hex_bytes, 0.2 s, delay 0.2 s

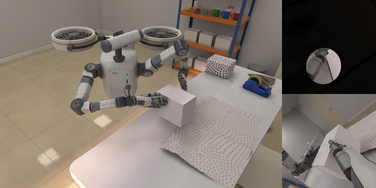R 88 732 1077, 51 7 86, 85 11 -52, 27, tips 55 104 75, 26 141 100, 5 151 105, -17 142 101, -39 120 89. L 221 727 1160, -84 10 -54, -55 -12 83, 30, tips 55 -104 74, 26 -143 97, 4 -154 101, -18 -145 98, -39 -121 88. Camera 1694, 1 57 82, 100 -2 0

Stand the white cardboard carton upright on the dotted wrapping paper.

83E9648B075C8177FDB9D8008008008008008007FF8127F18008008008008008008126AF6EA7B48007F8D8B800800800800800800800800800800800800800800800
